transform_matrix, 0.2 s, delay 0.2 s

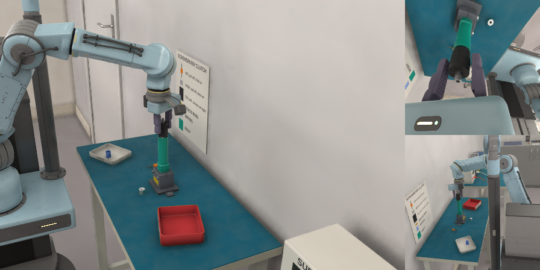R 310 450 201, -1 0 -100, 49 -87 0, 37. Base. Camera 1323 72 669, -81 41 -41, 44 90 3
matrix: 0.869 0.495 -0.010 0.310 0.495 -0.869 -0.001 0.450 -0.009 -0.004 -1.000 0.201; gripper: 0.037
base: 0.000 0.000 0.000

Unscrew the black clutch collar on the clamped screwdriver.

matrix: 0.982 -0.189 -0.007 0.298 -0.189 -0.982 -0.005 0.449 -0.006 0.007 -1.000 0.200
